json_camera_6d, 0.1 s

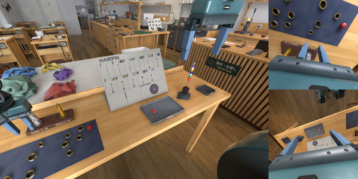R 195 -108 328, 0 81 59, -93 21 -29, 110. L -426 153 434, -1 81 59, -87 29 -40, 34. Base. Camera 476, 0 -81 -59
{"right": {"position": [0.195, -0.108, 0.328], "rotation": [0.360, 0.546, -0.756, -0.933, 0.211, -0.292], "gripper": 0.110}, "left": {"position": [-0.426, 0.153, 0.434], "rotation": [0.496, 0.519, -0.696, -0.868, 0.287, -0.404], "gripper": 0.034}, "base": [0.000, 0.000, 0.000]}

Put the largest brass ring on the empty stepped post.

{"right": {"position": [0.195, -0.108, 0.328], "rotation": [0.361, 0.546, -0.756, -0.933, 0.211, -0.292], "gripper": 0.110}, "left": {"position": [-0.410, 0.199, 0.423], "rotation": [0.496, 0.514, -0.700, -0.868, 0.289, -0.403], "gripper": 0.034}, "base": [0.000, 0.000, 0.000]}
